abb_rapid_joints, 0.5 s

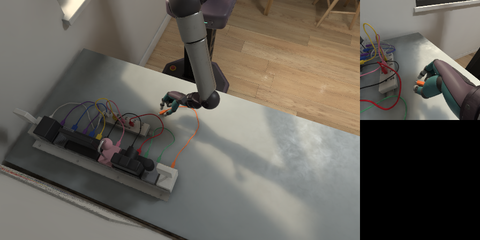R joints -15 69 18 84 115 -79 34, 535 53 832, 50 -42 -76, -64 -77 0, 10, tips 15 29 125, 15 65 126, 7 43 74, -10 40 66, -22 39 60. Torso joints 733. Base. Camera 969 316 1797, -39 -17 -90, -37 93 -1
MoveAbsJ [-15.3,68.8,18.4,84.0,115.4,-79.4,34.1], vmax, fine, tool0;
g_MoveTo 10.1;
Set_thumb [14.8,29.0,124.7];
Set_index [15.3,64.8,125.7];
Set_middle [6.5,43.3,74.0];
Set_ring [-9.8,40.5,65.8];
Set_little [-21.5,39.1,59.7];
Set_torso [733.3];
Set_base [0.0,0.0,0.0];

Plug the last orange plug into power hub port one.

MoveAbsJ [-14.8,72.6,17.4,84.2,114.0,-76.3,37.0], vmax, fine, tool0;
g_MoveTo 14.0;
Set_thumb [14.9,26.2,124.7];
Set_index [15.2,67.2,125.7];
Set_middle [6.5,43.3,73.6];
Set_ring [-9.8,40.5,65.7];
Set_little [-21.1,39.2,59.2];
Set_base [0.2,0.1,0.0];
